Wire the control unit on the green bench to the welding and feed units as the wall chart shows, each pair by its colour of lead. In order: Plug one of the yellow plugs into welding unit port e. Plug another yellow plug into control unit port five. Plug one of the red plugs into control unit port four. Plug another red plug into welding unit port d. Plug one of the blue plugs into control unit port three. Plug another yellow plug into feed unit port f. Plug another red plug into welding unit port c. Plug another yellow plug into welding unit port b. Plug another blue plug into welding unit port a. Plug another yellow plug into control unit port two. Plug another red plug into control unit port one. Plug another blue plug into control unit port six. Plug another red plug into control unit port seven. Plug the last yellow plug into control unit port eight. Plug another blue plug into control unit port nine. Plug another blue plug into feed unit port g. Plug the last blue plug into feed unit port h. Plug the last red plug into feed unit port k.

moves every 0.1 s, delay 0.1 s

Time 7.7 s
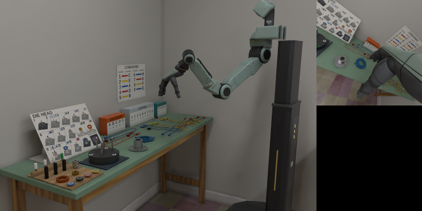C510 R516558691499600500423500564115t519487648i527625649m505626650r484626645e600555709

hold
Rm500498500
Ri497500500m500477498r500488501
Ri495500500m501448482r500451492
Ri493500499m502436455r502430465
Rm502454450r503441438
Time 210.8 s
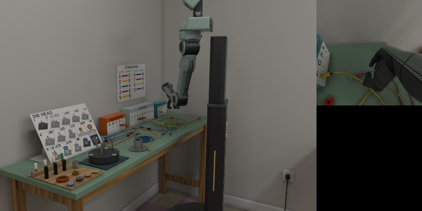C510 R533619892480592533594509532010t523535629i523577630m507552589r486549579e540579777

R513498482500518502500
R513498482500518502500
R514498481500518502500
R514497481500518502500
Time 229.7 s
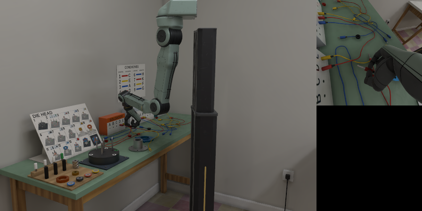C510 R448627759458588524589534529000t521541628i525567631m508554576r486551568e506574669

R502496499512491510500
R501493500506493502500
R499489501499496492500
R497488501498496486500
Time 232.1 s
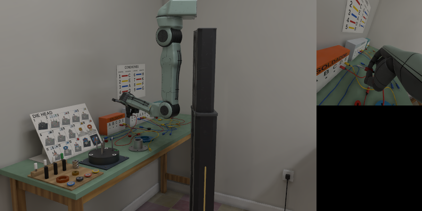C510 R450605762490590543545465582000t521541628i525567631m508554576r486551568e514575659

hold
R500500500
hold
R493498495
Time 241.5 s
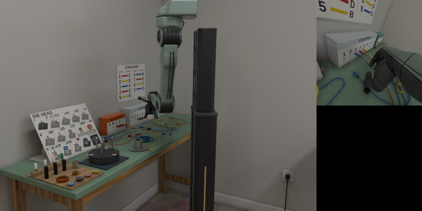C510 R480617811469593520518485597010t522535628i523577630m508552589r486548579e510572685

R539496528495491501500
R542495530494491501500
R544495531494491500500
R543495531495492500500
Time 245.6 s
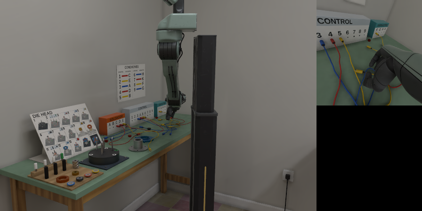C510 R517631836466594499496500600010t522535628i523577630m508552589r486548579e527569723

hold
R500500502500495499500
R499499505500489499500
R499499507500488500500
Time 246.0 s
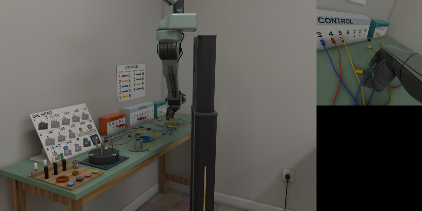C510 R517631837466594497490500600010t522535628i523577630m508552589r486548579e528565727

R500500507500489501500
R500500504500493500500
hold
hold
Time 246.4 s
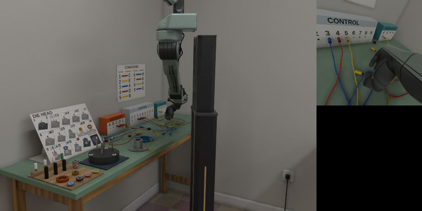C510 R517631839467594492477500597010t522535628i523577630m508552589r486548579e530559733

hold
hold
hold
R491507498500499500500
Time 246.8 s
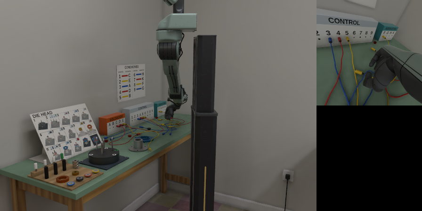C510 R517631839467594492477500597010t522535628i523577630m508552589r486548579e530559733

R483515495500498500500
R482521495
R487522497500499500500
R494520499
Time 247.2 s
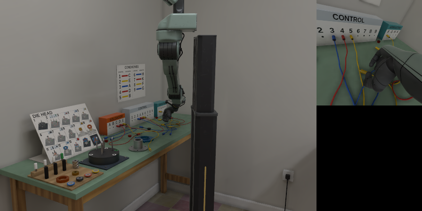C510 R510638837467594491475500597010t522535628i523577630m508552589r486548579e527558734

R498515500
R500508499
hold
hold
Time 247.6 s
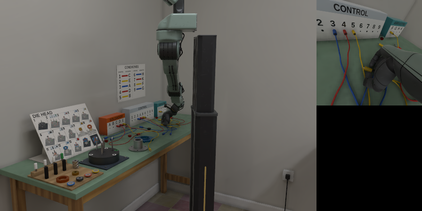C510 R510644837467594491475500597010t522535628i523577630m508552589r486548579e527555737

hold
Rt500501500i500499500
Rt500505500i500495500
hold
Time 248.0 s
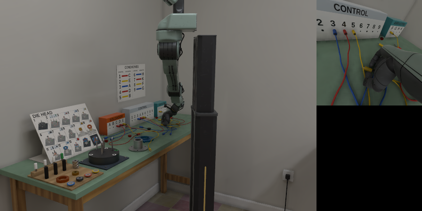C510 R510644837467594491475500597010t522536628i523577630m508552589r486548579e527555737

Ri501495500
Rt500502500i501495500
Ri501495500
Rt500502500i500498500
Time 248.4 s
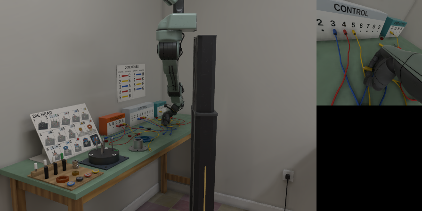C510 R510644837467594491475500597003t522539629i525570631m508552589r486548579e527555737

Rt500504500i499502500
Rt500501499i500498499
Rt501504498i501494498m500500498r500500498
Rt501507496i502490496m500500496r500500496
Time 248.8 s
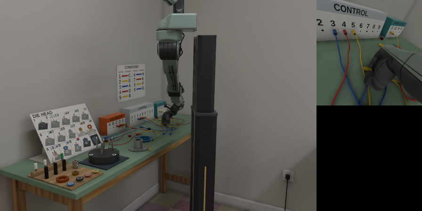C510 R510643837467594491475500597001t522541629i524570630m508552589r486548579e527555737

Rt501509496i502491496
Rm500500496r500500496
Ri501492496m500500496r500500497
Rm500500496r500500497
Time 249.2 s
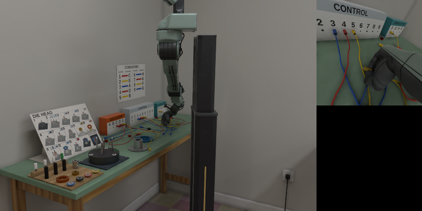C510 R510644837467594491475500597000t522541628i525567630m508552584r486548574e527555737

Rt501509496m500500496r500501497
hold
R500499500m500500496r500501497
R500490500500501502500
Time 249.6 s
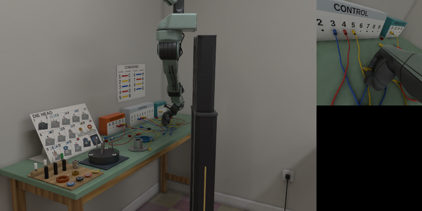C510 R510644837467594491475500597000t522541628i525567630m508552579r486549571e527556737

R498481499500502505500m500501497r500501497
R493475496499504508500
R487473493498506511500
R485470492497507513500i502491496r500502499
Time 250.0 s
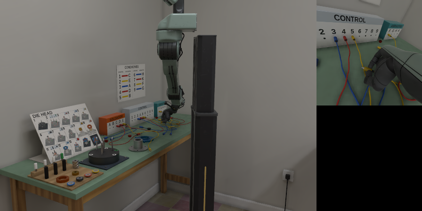C510 R507635836459591492480499598000t522541628i525567630m508553576r486550568e526564729

R488465493498508514500
R491460493498508514500
R491458493498507514500
R493457493499507512500
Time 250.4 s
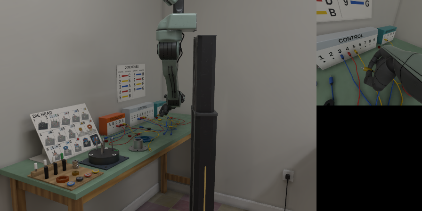C510 R501618833441581496492499600000t522541629i525567631m508553576r486552567e526571720

R495457491499507509500
R496457490499506505500
R497456490500505503500
R498456490500505502500
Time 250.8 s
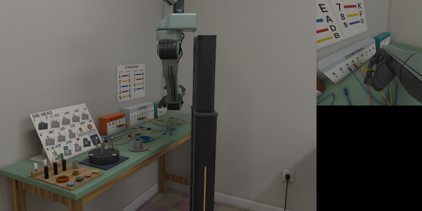C510 R498599829433574502502500600000t522541629i525567631m508553576r486552567e524576714

R498456491500505502500
R497456491500505502500
R497457490500505502500
R496457488500504502500
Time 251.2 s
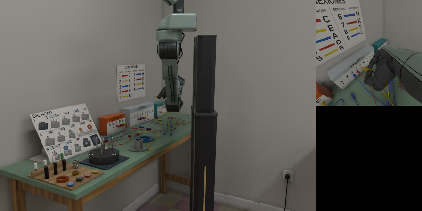C510 R497579825431572508511499599000t522541629i525567631m508553576r486552567e523577713

R494458485500504502500
R493459482500504501500
R492461479499504500500
R491461479499504500500
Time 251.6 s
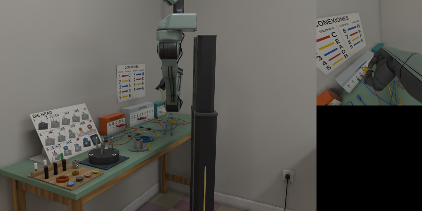C510 R495561818431571513518499598000t522541629i525567631m508553576r486552567e522577713

R491462479500504500500
R492464481500503500500
R493469483499502500500
R495478488499502500500
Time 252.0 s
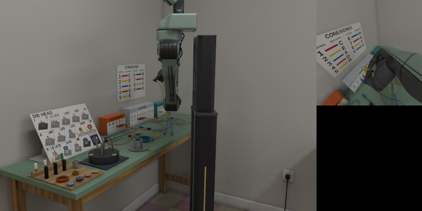C510 R491545809432571518525499597000t522541629i525567631m508553576r486552567e520575716

R497489495
hold
R500500500500499500500
hold
